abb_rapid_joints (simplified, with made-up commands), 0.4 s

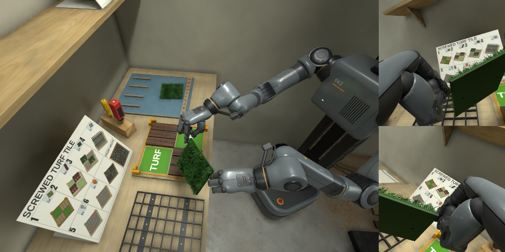R joints 58 14 -18 72 10 -61 40, 812 -84 1144, 43 22 -88, 90 -8 42, 0, tips 23 44 81, 24 49 124, 6 44 75, -13 40 67. L joints 53 25 -19 81 34 -55 32, 787 95 1139, 36 -41 -84, -90 7 -43, 0, tips 23 -44 80, 24 -49 124, 6 -44 75, -13 -40 67. Torso joints 674. Base. Camera 955 307 1726, -23 -59 -77, -93 37 0
T_ROB_R: MoveAbsJ [58.0,14.0,-17.7,71.9,9.7,-60.8,39.6], v10, fine, tool0;
T_ROB_R: g_MoveTo 0.0;
T_ROB_R: Set_thumb [23.5,43.9,80.6];
T_ROB_R: Set_index [23.6,48.8,124.3];
T_ROB_R: Set_middle [5.6,43.6,75.1];
T_ROB_R: Set_ring [-13.1,40.3,67.1];
T_ROB_L: MoveAbsJ [52.6,25.0,-19.2,81.5,34.1,-55.4,32.0], v10, fine, tool0;
T_ROB_L: g_MoveTo 0.0;
T_ROB_L: Set_thumb [23.1,-44.2,80.3];
T_ROB_L: Set_index [23.6,-49.1,124.4];
T_ROB_L: Set_middle [5.6,-43.8,75.1];
T_ROB_L: Set_ring [-13.1,-40.4,66.9];
Set_torso [673.6];
Set_base [0.0,0.0,0.0];

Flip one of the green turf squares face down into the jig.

T_ROB_R: MoveAbsJ [58.0,13.8,-17.9,72.0,9.8,-60.7,39.7], v40, fine, tool0;
T_ROB_R: Set_thumb [23.5,44.4,80.7];
T_ROB_R: Set_index [23.8,51.4,123.9];
T_ROB_R: Set_middle [5.6,43.5,75.0];
T_ROB_R: Set_ring [-12.9,39.6,67.2];
T_ROB_L: MoveAbsJ [52.6,24.8,-19.3,81.5,34.2,-55.3,32.1], v20, fine, tool0;
T_ROB_L: Set_thumb [23.1,-44.7,80.2];
T_ROB_L: Set_index [24.6,-56.7,126.3];
T_ROB_L: Set_middle [5.6,-43.7,75.0];
T_ROB_L: Set_ring [-12.9,-39.7,67.1];
Set_base [0.0,0.0,0.7];
